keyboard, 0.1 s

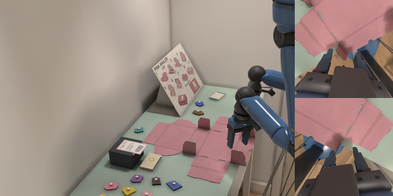R 419 862 1440, -10 99 3, -27 -5 96, 50. L 327 863 1242, -7 100 4, 93 5 36, 61. Base. Camera 964, -3 45 89, 100 6 0

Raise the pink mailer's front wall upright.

R> d1 f1 s2 q6 l1 z4 L> d5 f1 w7 k1 e6 l1 z6
